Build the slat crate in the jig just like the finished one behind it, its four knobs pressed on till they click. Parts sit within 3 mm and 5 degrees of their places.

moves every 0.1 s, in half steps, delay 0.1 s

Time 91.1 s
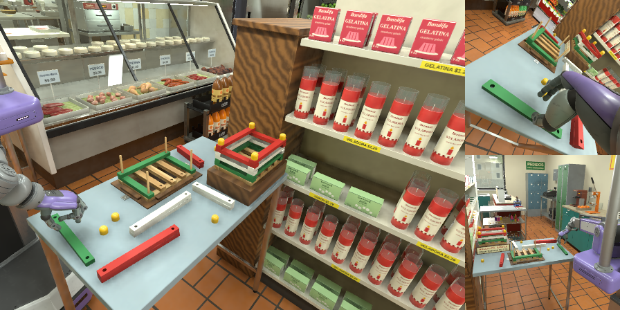C531 R404650392501600501564499577034t514523622i523572623m506572623r492531578l482532570e371596386

hold
R499498502
hold
R499498502
R499498502
hold
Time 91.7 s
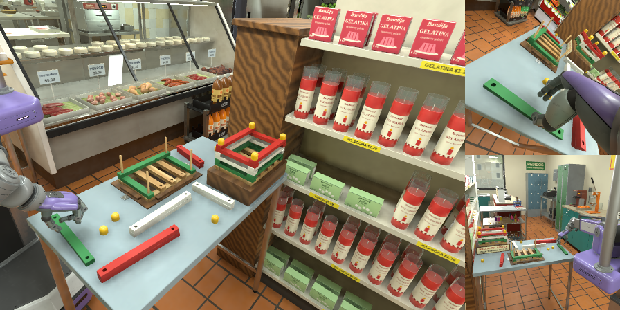C531 R404651392500600501564500577034t514523622i523572623m506572623r492531578l482532570e372596386

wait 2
R500518500500502500500
R498538499500504500500
R498550499
R498548499498504499500
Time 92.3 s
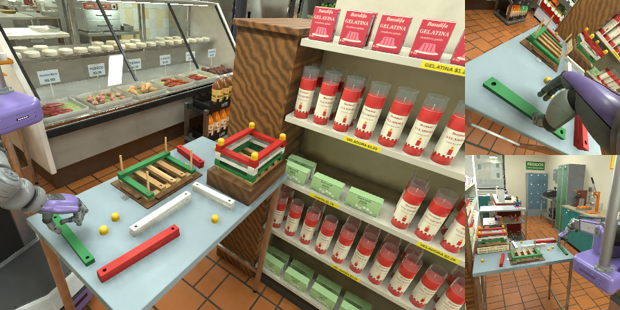C531 R404654393500600501565500576034t514523622i523572623m506572623r492531578l482532570e372599386

R498538499
R498530499
R498516499
R500506500
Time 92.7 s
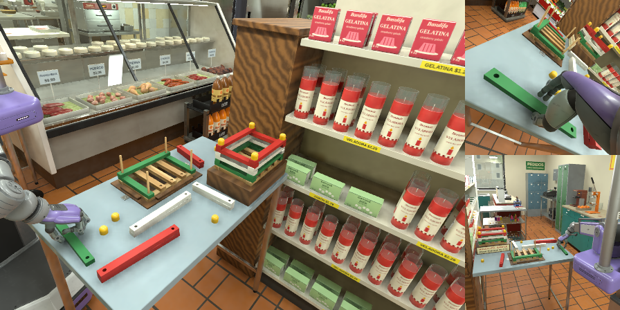C531 R404662392500600500566500575034t514523622i523572623m506572623r492531578l482532570e371606386

hold
hold
Rt501504500i500498500m500496500
Rt501506500i500496500m500495500
Rm500495500
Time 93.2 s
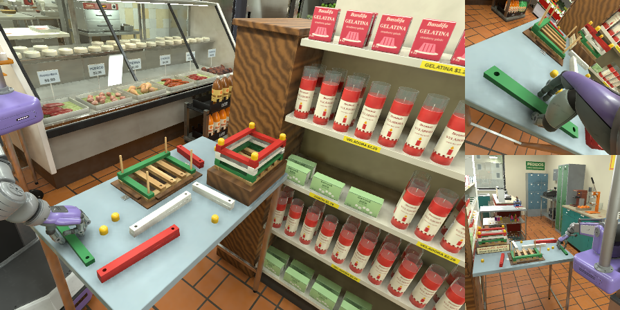C531 R404663392500600500566500575032t515524622i523571623m506571623r492531578l482532570e371607386

Rt500505500i500496500m500495500
Rt500505500i500496500m500495500
Rt499500500i500496500m500499500
Ri500496500
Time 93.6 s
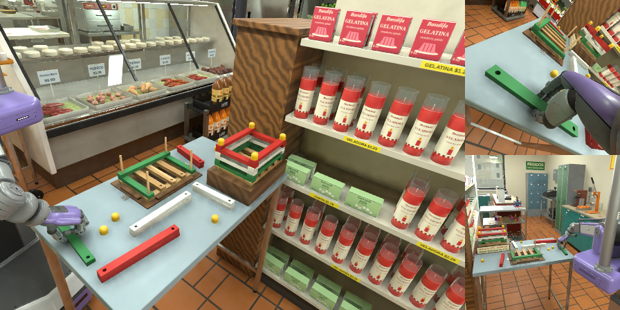C531 R404663392500600500566500575022t515529623i523566623m506566623r492531578l482532570e371607386

Rt500506498i500499500m500496499
Rt501514496i500497499m500493498r500499497l501500498
Rt502519493i499494498m500491496r500499496l501499496
R498484499500502500500t502519494i499492498m500490496r500499496l502499496
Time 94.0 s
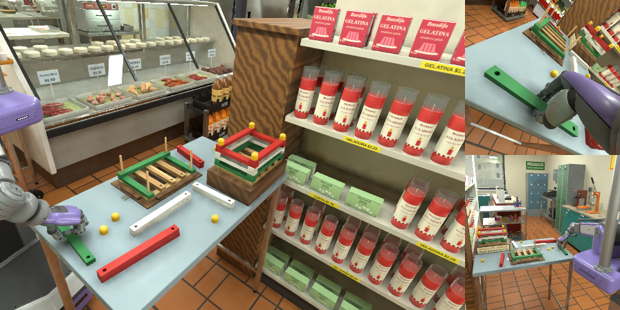C531 R404663392500600500566500575020t515530622i524565623m506565623r492531578l482532569e371606386

R500458500500504500500t502517494r500499496l502499496
R504428505500514500500r500499496l501500496
R509408512500528500500r500499496l501499496
R519402527500538500500r500499496l501499496
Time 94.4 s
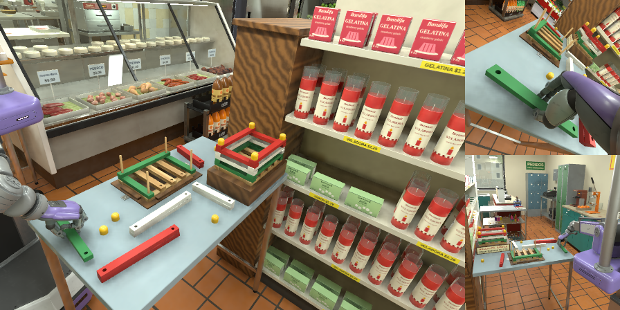C531 R405656392500600500568500573019t515531622i524565623m507565623r492530573l484531564e371601387

R531406539500542500500r500499496l501500497
R543418553500542500500r500499496
R554432563500542500500r500499496l500501498
R560446572501542498500
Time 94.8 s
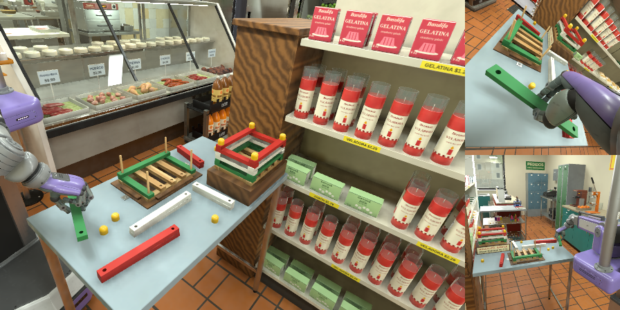C531 R410639399499600500585501553019t516531622i524565623m507565623r492528569l484530559e370586398

R564456576501544498500
R565466579501544498500r500500497l500500499
R567472580499542497500
R568476583499542497500
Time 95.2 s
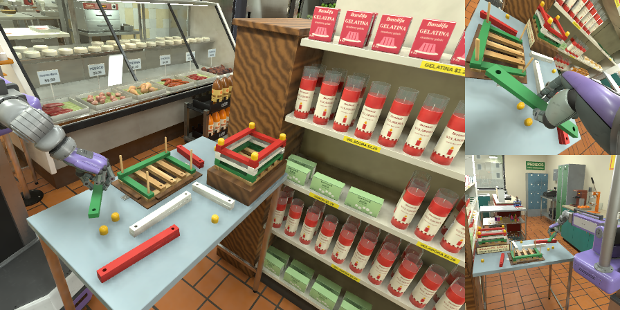C531 R422630413499600500596501527019t516531622i524565623m507565623r492528566l483531557e375579415

R568478583499542497500
R568478583501542498500
R567478580501542498500
R569476581501544498500
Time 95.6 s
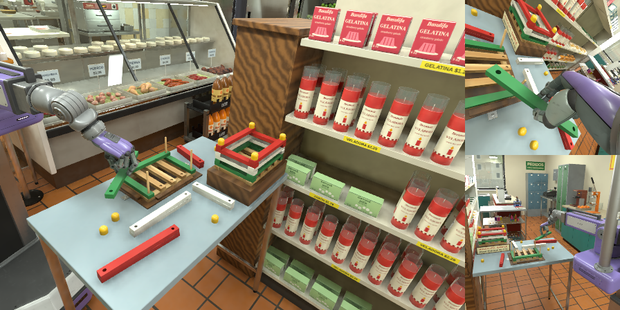C531 R435626429500600499600500499019t516531622i524565623m507565623r492528565l483531556e384576434

R569476581501544498500
R569478581501542498500
R567484580501542498500
R567492580500542500500
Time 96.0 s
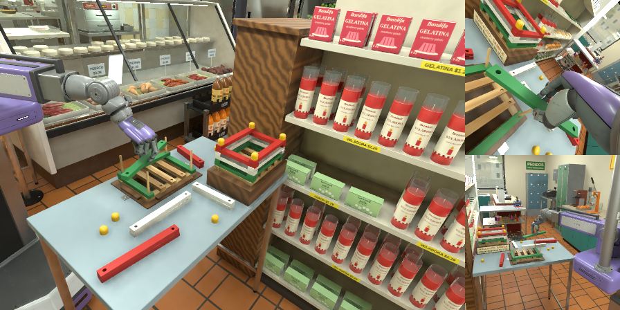C531 R449622444500600500596500472019t516531622i524565623m507565623r492528565l483531556e396572453

R564504576501542498500
R552518562499536497500
R534532541499528497500
R516536521500518500500
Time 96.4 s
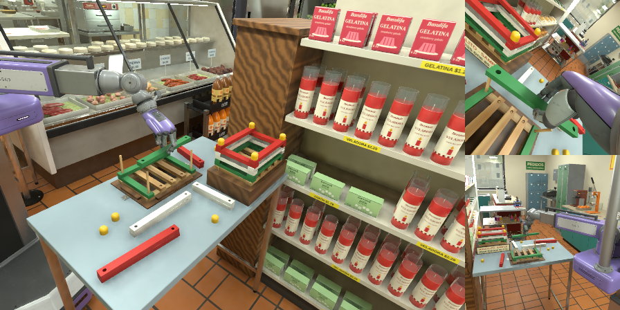C531 R461623459500600499585499447019t516531622i524565623m507565623r492528565l483531556e410573471

R505534507
R499524502
hold
R497500498
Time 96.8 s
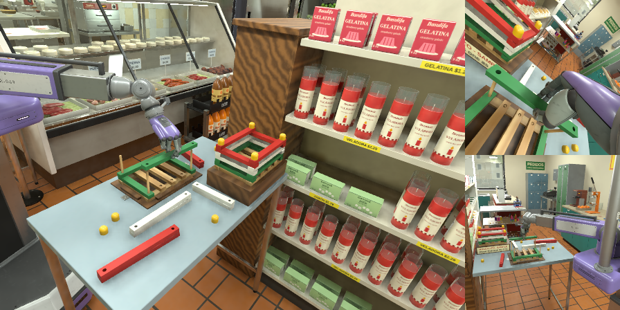C531 R463629462500600499580500440019t516531622i524565623m507565623r492528565l483531556e414578475

hold
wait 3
R498498496
hold
R498498496
